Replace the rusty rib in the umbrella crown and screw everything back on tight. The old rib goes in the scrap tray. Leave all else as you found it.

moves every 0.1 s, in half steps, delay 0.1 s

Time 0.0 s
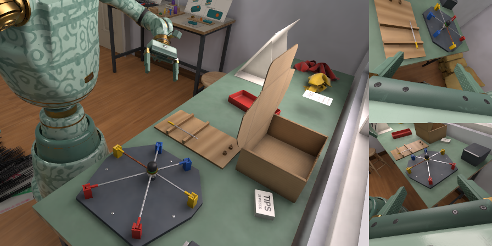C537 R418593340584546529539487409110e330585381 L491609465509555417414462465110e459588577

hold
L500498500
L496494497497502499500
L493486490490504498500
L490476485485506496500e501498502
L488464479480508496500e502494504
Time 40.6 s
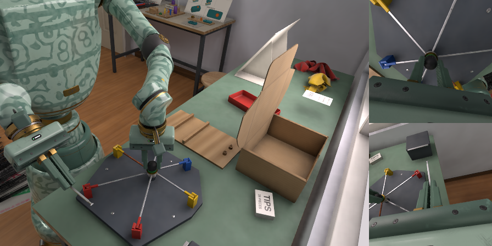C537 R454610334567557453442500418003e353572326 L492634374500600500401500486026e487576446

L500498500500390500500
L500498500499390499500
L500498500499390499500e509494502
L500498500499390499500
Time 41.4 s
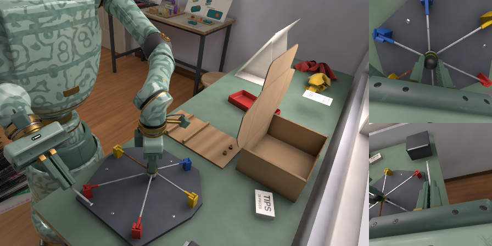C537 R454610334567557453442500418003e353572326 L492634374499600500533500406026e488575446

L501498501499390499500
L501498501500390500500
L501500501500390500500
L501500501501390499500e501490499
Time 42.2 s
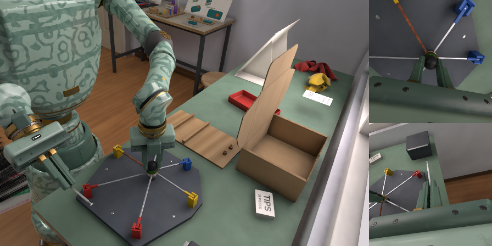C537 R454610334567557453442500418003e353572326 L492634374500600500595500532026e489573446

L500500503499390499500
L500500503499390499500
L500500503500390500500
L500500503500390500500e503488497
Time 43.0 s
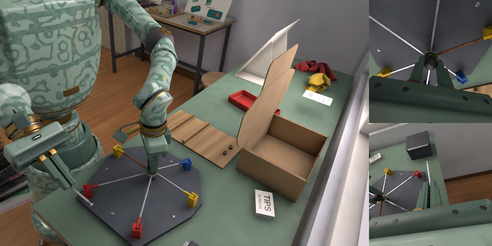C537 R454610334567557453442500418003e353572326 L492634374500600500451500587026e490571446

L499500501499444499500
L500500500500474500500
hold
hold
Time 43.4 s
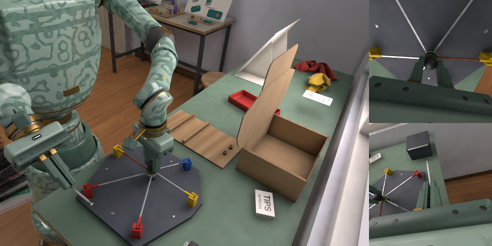C537 R454610334567557453442500418003e353572326 L492634374499600500430499572026e490570446

hold
L499500501499500499512
hold
hold
L500498500
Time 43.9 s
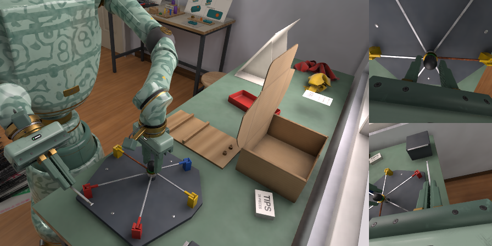C537 R454610334567557453442500418003e353572326 L492634374500600500430500572038e490570446

L500498500501516501500
L500498500501544501500
L499498501501572499500
L499498501501594499500
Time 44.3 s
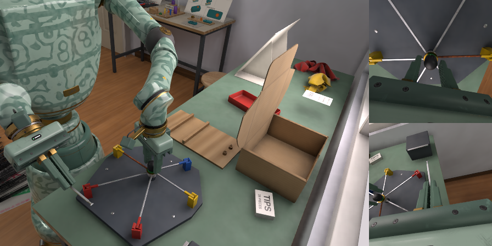C537 R454610334567557453442500418003e353572326 L492634374500600500448500586038e489571446

L499500501500606500500
L500500500501610501500
L500498500503610500500
L499498501500610500500
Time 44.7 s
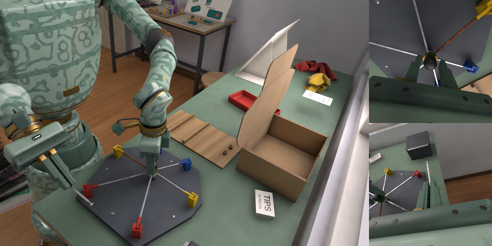C537 R454610334567557453442500418003e353572326 L492634374500600500525500597038e489572446

L499500501500610500500
L500500500503610500500
L500500500503610500500
L499498501500610500500
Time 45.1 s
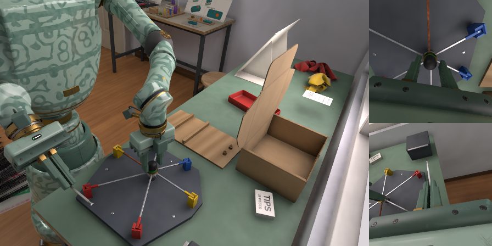C537 R454610334567557453442500418003e353572326 L492634374500600501589500546038e488573446

L499498501500610500500
L500498500500610500500
L500500500503610500500
L499500501503610500500e500496497
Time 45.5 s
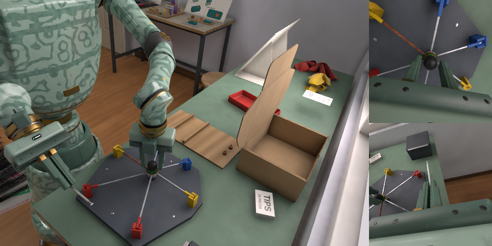C537 R454610334567557453442500418003e353572326 L492634374500600500597500476038e488574446

L499500501500610500500
L500498500500610500500
L500498500500610500500
L500498500501610499500
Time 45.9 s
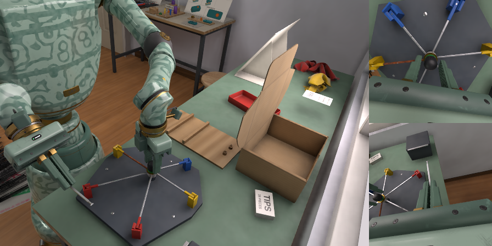C537 R454610334567557453442500418003e353572326 L492634374500600500547500412038e488574446

L499500501501610499500
L497500500501610501500
L500498500501610501500
L500498500500610500500
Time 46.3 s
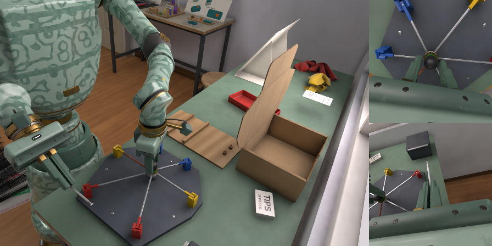C537 R454610334567557453442500418003e353572326 L492634374499600500456500410038e487575446

L499500501500610500500
L500500503500610500500
L500498500500610500500
L500498500501610499500
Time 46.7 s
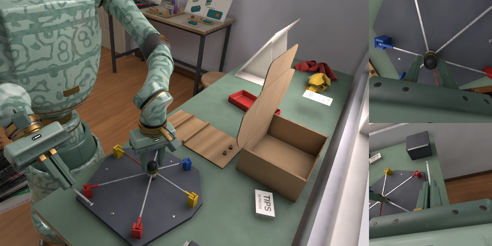C537 R454610334567557453442500418003e353572326 L492634374500600500407500462038e487576446

L500500500501600499500
L499500501500584500500
L499498501501556501500
L500498500500526500500
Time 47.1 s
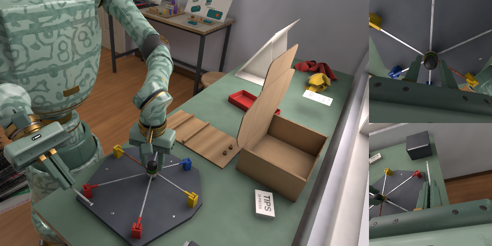C537 R454610334567557453442500418003e353572326 L492634374500600500408500540038e486577446

L500498500500506500500
hold
hold
L499500501500500500462
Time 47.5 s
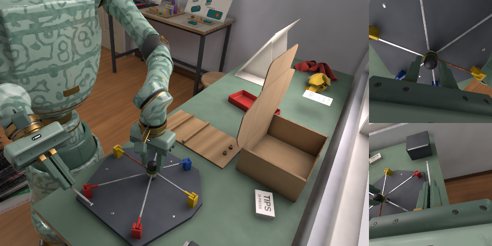C537 R454610334567557453442500418003e353572326 L492634374500600500411500545038e486577446

hold
hold
hold
L500498500500480500500
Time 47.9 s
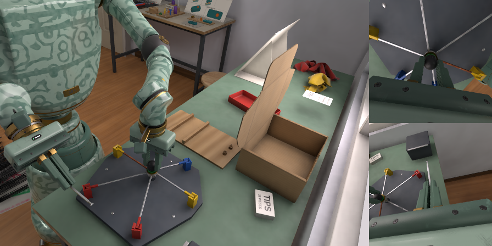C537 R454610334567557453442500418003e353572326 L492634374500600500411500545026e486577446

L500498500500448500500
L500498500499420499500e504494501
L500498500499402499500
L500498500499392499500
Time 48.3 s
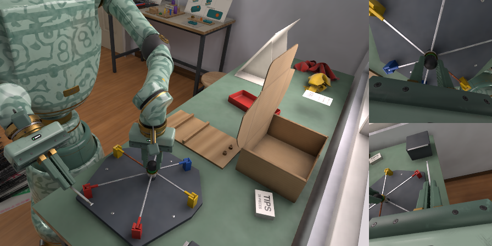C537 R454610334567557453442500418003e353572326 L492634374500600500400500502026e487576446

L500500500499390499500
L500500500499390499500
L501500501499390499500
L501500501499390499500
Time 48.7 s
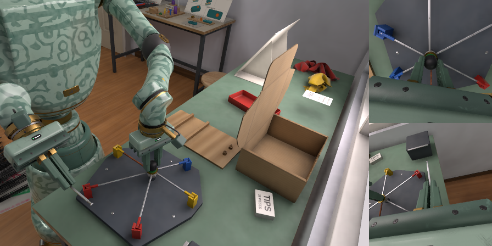C537 R454610334567557453442500418003e353572326 L492634374500600500439500421026e487576446

L501500501499390499500e506492500
L501500501499390499500
L500500500500390500500
L500500500500396500500
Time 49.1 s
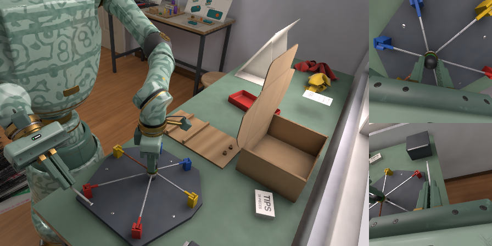C537 R454610334567557453442500418003e353572326 L492634374500600500507500400026e488575446

L500500500499408499500
L500498503499434499500
L500496503500468500500
L500494500
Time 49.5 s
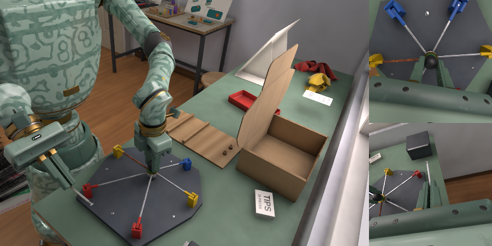C537 R454610334567557453442500418003e353572326 L492633374500600500562500422026e488574446

hold
hold
hold
L499496501
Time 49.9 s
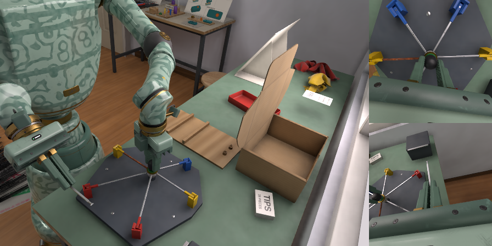C537 R454610334567557453442500418003e353572326 L492633374500600500563500422026e488574446

L499492501
L499484501
L499478501
L496478507500504500500
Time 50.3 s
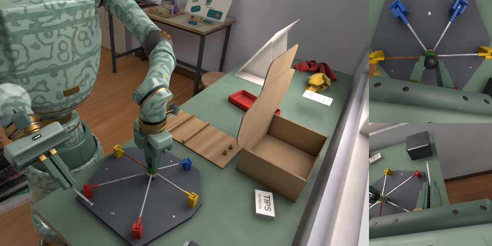C537 R454610334567557453442500418003e353572326 L492631374500600500562500422026e488573446

L493482517500508500500
L485494535500514500500
L476506551501522501500
L468516563501528501500
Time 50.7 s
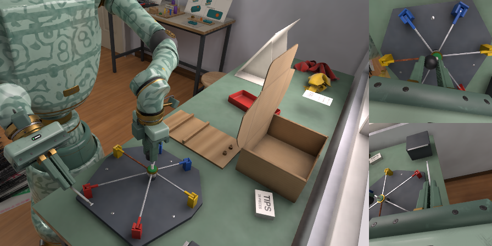C537 R454610334567557453442500418003e353572326 L489628379501600500556499417026e492574451

L466526566501532501500
L472534556501534501500
L480540541501534501500
L489546525501530501500
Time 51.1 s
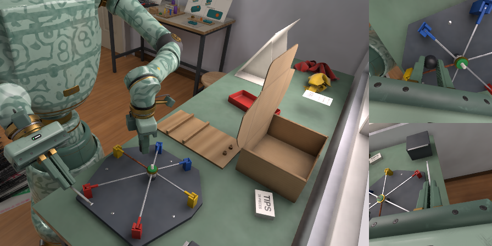C537 R454610334567557453442500418003e353572326 L483635393500600500531500405026e497582464

L496546510500524500500
L499536501500516500500
L500526500500510500500
L499516501
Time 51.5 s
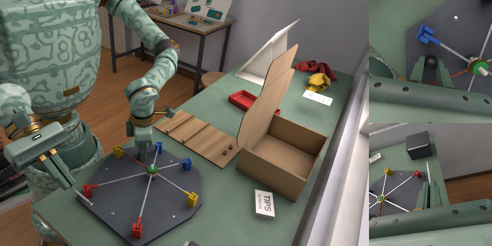C537 R454610334567557453442500418003e353572326 L482643394499600500519500402026e495586465

L499508501499502499511
hold
L500500500
hold
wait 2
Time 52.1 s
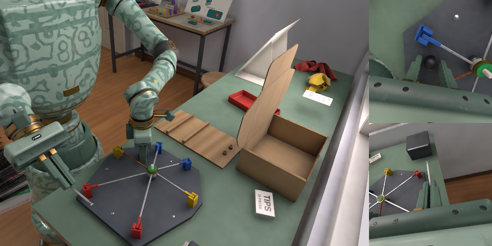C537 R454610334567557453442500418003e353572326 L482645394500600500517500401037e494587465

L500490500
L500480500
L500466500501502499500
L499458499498504496506
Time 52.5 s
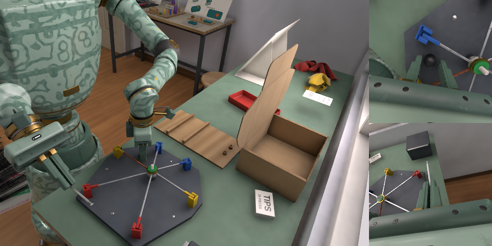C537 R454610334567557453442500418003e353572326 L482641394501600500516500401037e495585465

L502458494498508490500
L505464491498512485500
L503474487496516478500
L505484486494520473500
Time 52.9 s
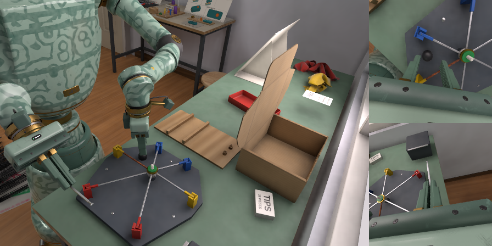C537 R454610334567557453442500418003e353572326 L483634392509600498509497401043e497581464

L506488484493522472500
L507490483493522472500
L507490483494522471500
L505488483494522471500
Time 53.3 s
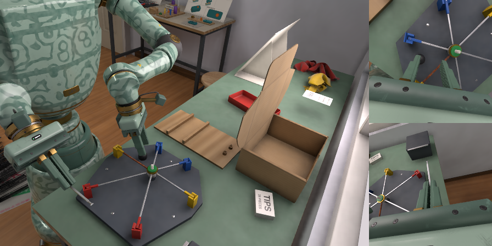C537 R454610334567557453442500418003e353572326 L485631389529595489492491401043e496580462

L505488483493522472500
L505488483493522472500
L505486483491522471500
L505486483492522469500
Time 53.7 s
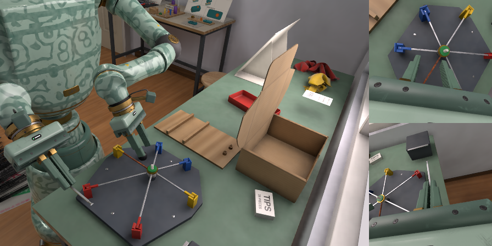C537 R454610334567557453442500418003e353572326 L486629384548584476471490405043e495580460

L505486483494522471500
L503486481493522472500
L503490481493522472500
L506494481494522473500
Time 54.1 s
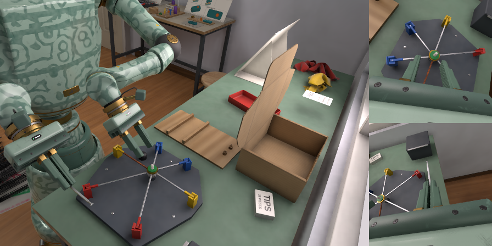C537 R454610334567557453442500418003e353572326 L487626381559573465455493411043e495579459

L507498483494520476500
L508504485494516479500
L508508491495510485500
L505508494498506490500
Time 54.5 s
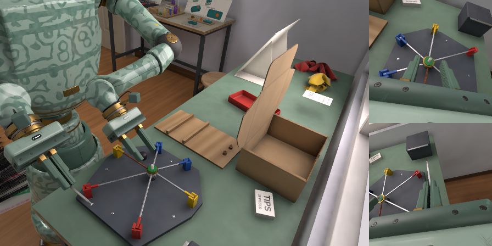C537 R454610334567557453442500418003e353572326 L489627377565560454443498418043e496578459

hold
hold
hold
L501502501
L504508498
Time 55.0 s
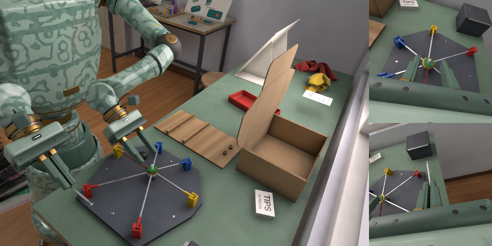C537 R454610334567557453442500418003e353572326 L489628376566558452442500419043e495578459

L508514494
L511518494
L512522492
L512524492501500499500
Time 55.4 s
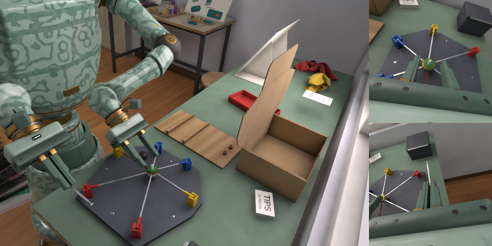C537 R454610334567557453442500418003e353572326 L491631375566558453442500419043e495579458

L511520494
L507512495
L503506497
L501504499
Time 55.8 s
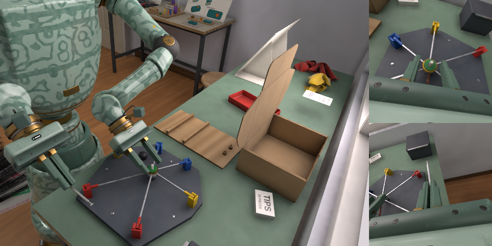C537 R454610334567557453442500418003e353572326 L493635374566558453442500419043e494579457

hold
hold
L500498500500500500497
hold
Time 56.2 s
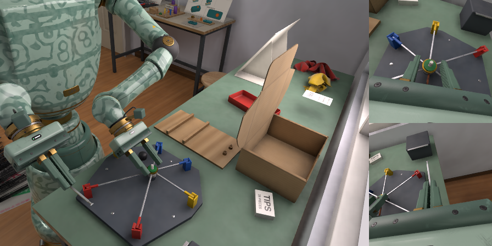C537 R454610334567557453442500418003e353572326 L493636373566558453442500419043e494580457

hold
L499498501500500500497
hold
L499500501500500500497
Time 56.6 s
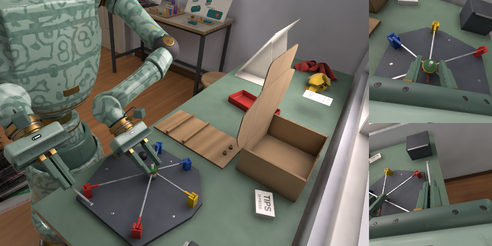C537 R454610334567557453442500418003e353572326 L493635373566558453442500419037e494579457

hold
L500500500500500500497
hold
L500498500500500500497
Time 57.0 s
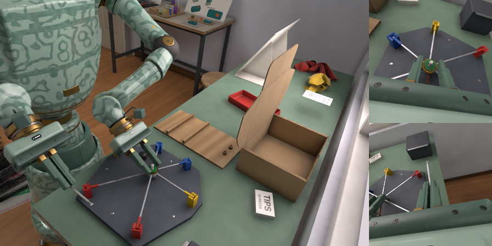C537 R454610334567557453442500418003e353572326 L493635373566558453442500419031e494580457

hold
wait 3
L500496503
L500490503
L500482500
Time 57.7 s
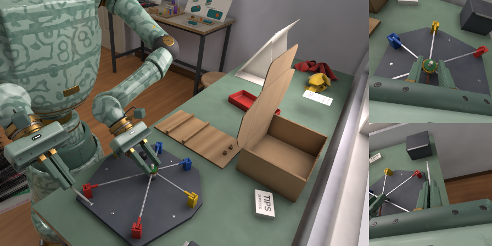C537 R454610334567557453442500418003e353572326 L493635373566558453442500419031e494579457

L500476500
L500472500
L497470500
L493472502
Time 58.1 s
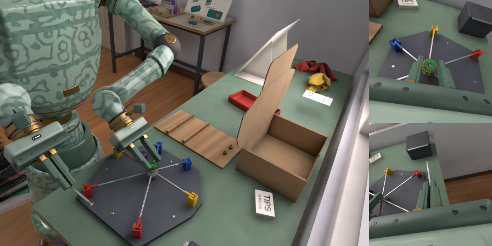C537 R454610334567557453442500418003e353572326 L493631373566558453442500419031e495578457

L482478503
L469490502
L456500501e484510485
L449508503
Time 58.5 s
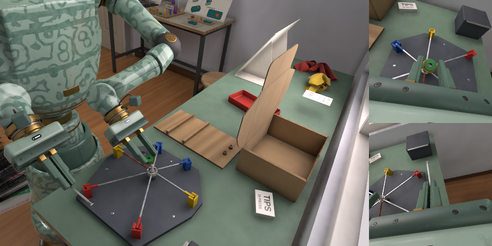C537 R454610334567557453442500418003e353572326 L490626374566558453442500419031e494578457

L444512503
L442512502
L444514503
L445514502
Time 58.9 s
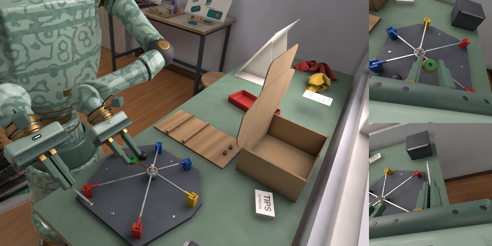C537 R454610334567557453442500418003e353572326 L478628374566558453442501419031e489583453

L449516503
L460524502
L472532502
L483538501
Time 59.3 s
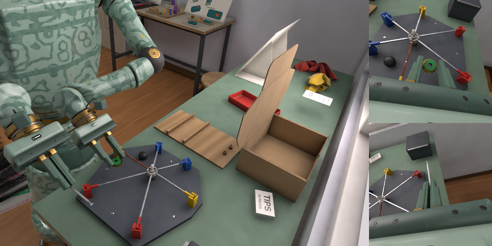C537 R454610334567557453442500418003e353572326 L466634375566558453442501419031e480589450

L493540502
L499536501
L500526500
L500514500
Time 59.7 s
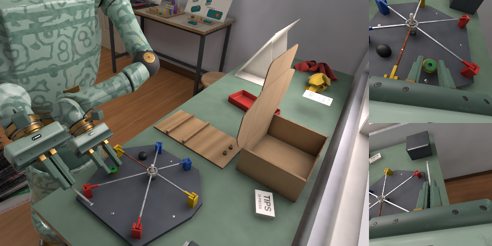C537 R454610334567557453442500418003e353572326 L465642375567558453442501419031e478591450

L499508501500502500512
Le504494496
hold
hold
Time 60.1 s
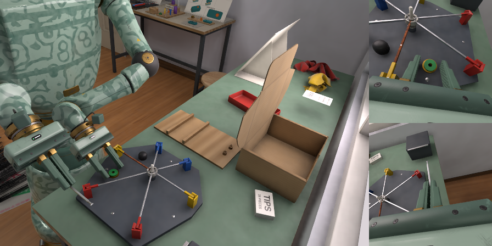C537 R454610334567557453442500418003e353572326 L465644375566558453441501419043e478591450

hold
hold
L499492501
L499482501
L497466503
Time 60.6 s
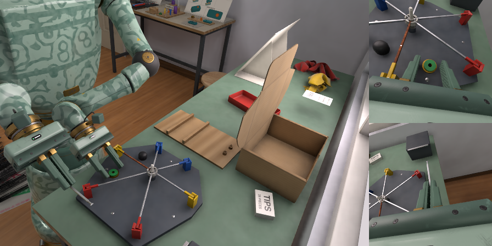C537 R454610334567557453442500418003e353572326 L465643375566558453441501419043e478591450

L495452506500498500497
L500446516
L507450525501500501500
L520466541502500504497
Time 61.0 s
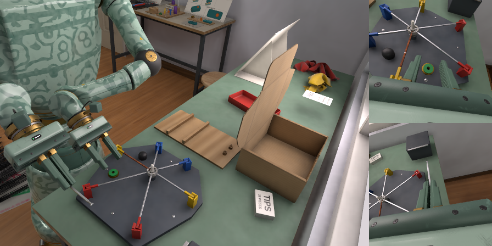C537 R454610334567557453442500418003e353572326 L465632377566559453442501419040e482590453

L529484552503498505500e538498542
L531500546504498504497
L528510535
L520512520501500501497
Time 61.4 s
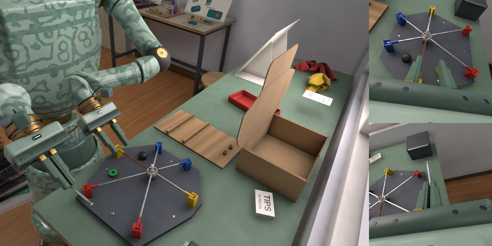C537 R454610334567557453442500418003e353572326 L470630387564562455442500419034e489590461

L510510506
L504506501500500500497
hold
hold
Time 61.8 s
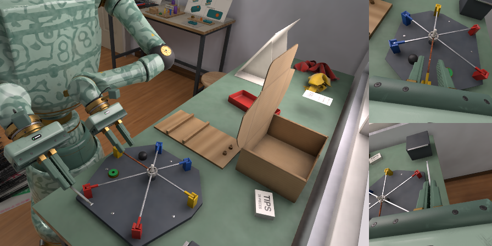C537 R454610334567557453442500418003e353572326 L472631388563562455442500419028e490589462

hold
hold
L497500500
L497500500500500500497
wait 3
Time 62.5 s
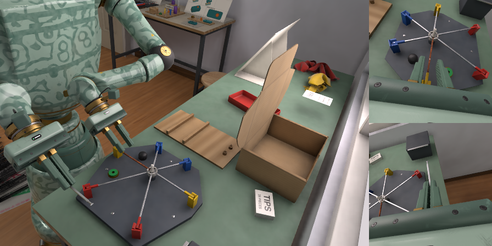C537 R454610334567557453442500418003e353572326 L472632388563563455442500419025e490589462

hold
L501502499
L504506498
L505512497
L508518494
L508520494501500499500
